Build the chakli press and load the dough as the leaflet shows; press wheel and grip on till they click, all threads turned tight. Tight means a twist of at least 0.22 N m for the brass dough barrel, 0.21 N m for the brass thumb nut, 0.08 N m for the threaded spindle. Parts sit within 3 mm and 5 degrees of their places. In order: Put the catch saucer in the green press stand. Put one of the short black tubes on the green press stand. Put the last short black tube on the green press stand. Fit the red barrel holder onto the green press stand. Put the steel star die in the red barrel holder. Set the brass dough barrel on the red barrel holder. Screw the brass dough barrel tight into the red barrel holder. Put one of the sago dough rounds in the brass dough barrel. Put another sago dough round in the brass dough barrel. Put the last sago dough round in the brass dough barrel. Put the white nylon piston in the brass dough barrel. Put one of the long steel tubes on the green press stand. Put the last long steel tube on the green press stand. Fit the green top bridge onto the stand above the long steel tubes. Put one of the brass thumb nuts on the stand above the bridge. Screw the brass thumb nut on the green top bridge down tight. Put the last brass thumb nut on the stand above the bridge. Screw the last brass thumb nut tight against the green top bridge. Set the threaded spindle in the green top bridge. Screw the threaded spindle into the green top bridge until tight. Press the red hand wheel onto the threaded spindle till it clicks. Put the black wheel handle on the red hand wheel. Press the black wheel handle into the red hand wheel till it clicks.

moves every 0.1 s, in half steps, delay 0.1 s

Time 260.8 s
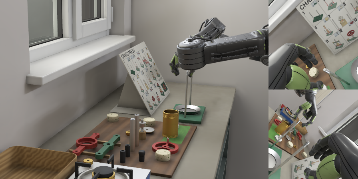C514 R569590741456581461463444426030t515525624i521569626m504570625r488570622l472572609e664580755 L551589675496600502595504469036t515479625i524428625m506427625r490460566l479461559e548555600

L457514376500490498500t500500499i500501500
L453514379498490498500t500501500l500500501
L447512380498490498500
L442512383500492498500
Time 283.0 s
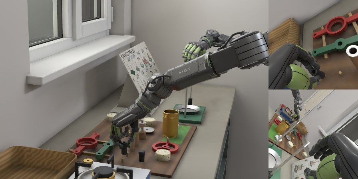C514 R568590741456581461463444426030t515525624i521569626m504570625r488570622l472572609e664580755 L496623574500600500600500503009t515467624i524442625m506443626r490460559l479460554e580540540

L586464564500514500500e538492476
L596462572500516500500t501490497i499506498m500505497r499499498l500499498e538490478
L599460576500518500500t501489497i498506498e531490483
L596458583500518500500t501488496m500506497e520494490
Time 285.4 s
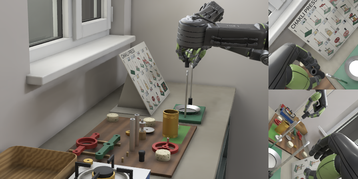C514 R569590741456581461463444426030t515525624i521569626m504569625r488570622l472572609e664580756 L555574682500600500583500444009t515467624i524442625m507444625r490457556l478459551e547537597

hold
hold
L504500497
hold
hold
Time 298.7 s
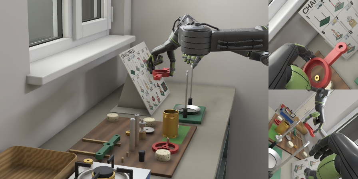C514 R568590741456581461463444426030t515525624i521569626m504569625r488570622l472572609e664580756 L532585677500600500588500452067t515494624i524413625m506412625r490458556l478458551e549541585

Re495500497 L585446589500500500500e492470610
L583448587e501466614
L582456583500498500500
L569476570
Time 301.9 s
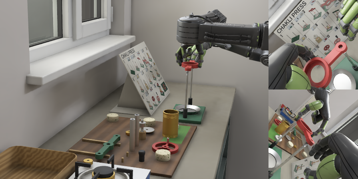C514 R569590741456581461463444426030t515525624i521569626m504569625r488570622l472572609e664581755 L562584705500600500588500453067t516494624i523413625m506413625r490457556l478458551e549538624

L502508498
L502506498
L502504498t501470496m500515498
hold
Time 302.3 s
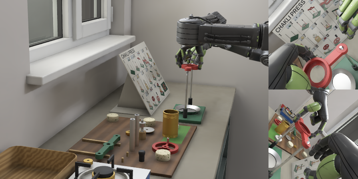C514 R569590741456581461463444426030t515525624i521569626m504569625r488570622l472572609e664581755 L562586705500600500588500453067t516494624i523413625m506413625r490457556l478458551e549539624

hold
hold
L502510498
L502524498
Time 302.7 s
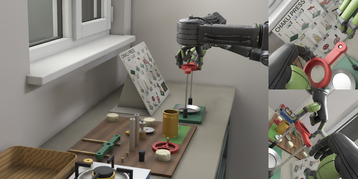C514 R569590741456581461463444426030t515525624i521569626m504569625r488570622l472572609e664581755 L562587705500600500588500453067t516494624i523413625m506413625r490457556l478458551e549539624

L502538498
L502546498
L500556498
L500562500e502528502
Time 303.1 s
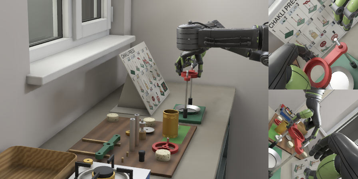C514 R569590741456581461463444426030t515525624i521569626m504569625r488570622l472572609e664581755 L562596705500600500588500453067t516494624i523413625m506413625r490457556l478458551e549544624

L502564500t500470496
L502564498
L500564498
L500562500
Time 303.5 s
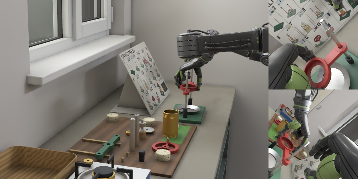C514 R569590741456581461463444426030t515525624i521569626m504569625r488570622l472572609e664580755 L562611705500600500588500453067t515494624i523413625m506412625r490457556l478458551e550551624

L502554498
L502542498e505518503
L502532498
L500520500
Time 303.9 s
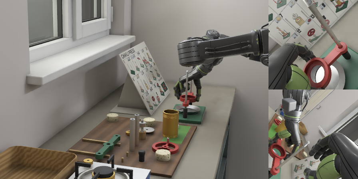C514 R569590741456581461463444426030t515525624i521569626m504569625r488570622l472572609e664580755 L562622705500600500588500453067t514494624i523413625m506413625r490457556l478458551e551558624

L500510498
hold
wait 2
Lt501485500i499507500m500508499
L502492498500502500500t500499500i500500501m500501500
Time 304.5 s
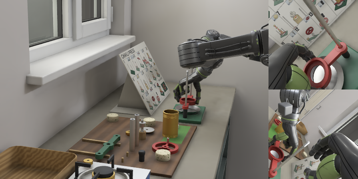C514 R569590741456581461463444426030t515525624i521569626m504569625r488570622l472572609e664580755 L562624705500600500588500453067t515494624i523413625m506413625r490457556l478458551e552559624

L502476498t500502500i500498500m500498500
L502454498500500500500t500504500i500496500m500496500
L502428498t500508500i500491500m500491500r500501502l500501501
L502408498i500493500r500500504l501503503e492452502
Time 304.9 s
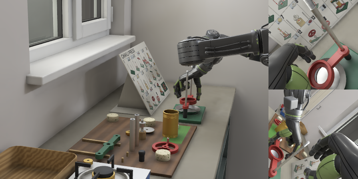C514 R569590741456581461463444426030t515525624i521569626m504569625r488570622l472572609e664580755 L562618705500600500588500453074t515498624i523409626m506409625r490457556l478458551e551557624

L501392496t500503500m500496500r500501504l500501504e492440500
L500382488500502500500r500503504l500501503e492438489
L487398456500508500500r500503504l500499504e485444448
L476428421500516500500r500501504l501501504
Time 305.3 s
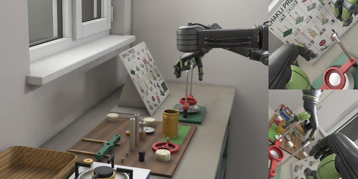C514 R569590741456581461463444426030t515525624i521569626m504569625r488570622l472572609e664580755 L561592701500600500587500451085t515503624i523404626m506403626r490460562l478460555e548542619

L464468395500520500500r500499503l501501504
L458498384502522502500r500500502
L448516382502524502500r500500502
L439518390500526502500e538506343
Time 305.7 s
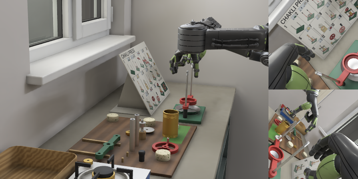C514 R569590741456581461463444426030t515525624i521569626m504569625r488570622l472572609e664581755 L551590677499600502578502437085t515503624i523404626m506404626r490460565l479461559e549542587

L428518398500524500500e549496359
L418516406500524500500
L409516412500524502500
L406518419500524502500
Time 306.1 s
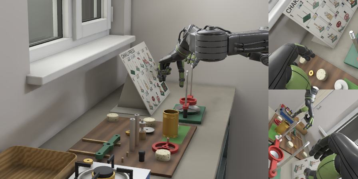C514 R569590741456581461463444426030t515525624i521569626m504569625r488570622l472572609e664580755 L536593659499600502567502425085t515503624i523404626m506404626r490460566l479461559e557542565

L408534427500524502500
L418552435501522504500
L441582453500514502500
L466602472500508502500
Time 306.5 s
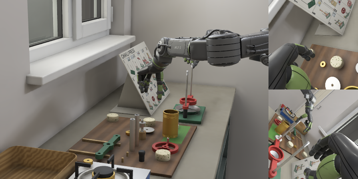C514 R568590741456581461463444426030t515525624i521569626m504569625r488570622l472572609e664580755 L517603644499600503554504416085t515503624i523404626m506404626r490460566l479461559e564543555

L488606490
L498592498498502502500
L502568502e486514521
L504548501
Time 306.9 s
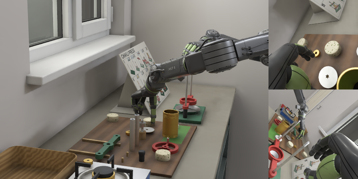C514 R568590741456581461463444426030t515525624i521569626m504569625r488570622l472572609e664580755 L514625642499600503551503414085t515503624i523404626m506404626r490460566l479461559e562548558

L504522499
L504506499
hold
hold
hold
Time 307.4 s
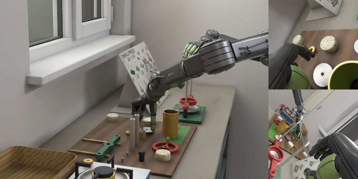C514 R568590741456581461463444426030t515525624i521569626m504569625r488570622l472572609e664581755 L514630641498600503551504414085t515503624i523404626m506404626r490460566l479461559e561549560

hold
L503496504
L505496503
L505496503
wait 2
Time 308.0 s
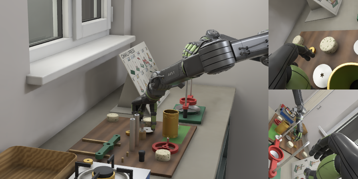C514 R568590741456581461463444426030t515525624i521569626m504569625r488570622l472572609e664581755 L514630642498600503551504414085t515503624i523404626m506404626r490460566l479461559e561549560

L504504501t500495500i500504500m500504500
L506512501
L508520500t500495500m500505500
L506520501t500496500i500504500m500504500
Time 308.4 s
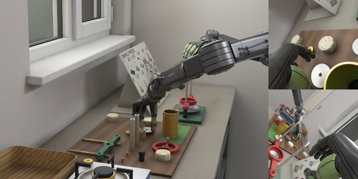C514 R568590741456581461463444426030t515525624i521569626m504569625r488570622l472572609e664581755 L515632642498600503551504414077t515499624i523407626m506407626r490460566l479461559e561550561

L504518501t500498500i501500500m500501500
L504512501t500493500i500502500m500503499r500500498l500500498
L502506500t500498500i500499500m500501500r499500500l501500500
Lt500494500i500503500m500503500r500500498l500500499
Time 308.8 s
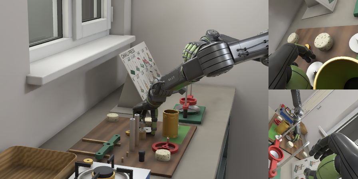C514 R568590741456581461463444426030t515525624i521569626m504569625r488570622l472572609e664581755 L515636642498600503551504414069t515494624i524409626m506411625r490460565l479461559e560551562

Lt500503500i500502500m500500501r500500501l500500501
hold
Lt500496500i500504500m500505500
Lt500496500m500505500
Li500504500m500505500
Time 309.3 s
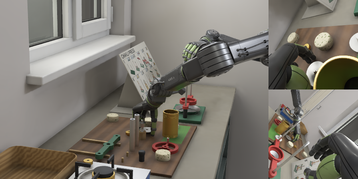C514 R568590741456581461463444426030t515525624i521569626m504569625r488570622l472572609e664581755 L515636642498600503551503414065t515493625i524413626m506414626r490460566l479461559e560551562

Lt500496500i500504500m500505500
Lt500496500i500504500m500505500
Lt500496500i500504500m500506500
Lt500496500i500505500m500506500
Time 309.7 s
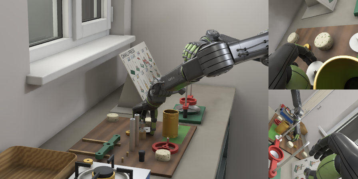C514 R568590741456581461463444426030t515525624i521569626m504569625r488570622l472572609e664581755 L515636642498600503551503414056t515489625i524418626m506420626r490460566l479461559e560551562

Lt500501500i500505500m500500499
Li500505500
Lt500496500i500501500m500503499
Lt501490499i500501499m500506499r500500497l500500498
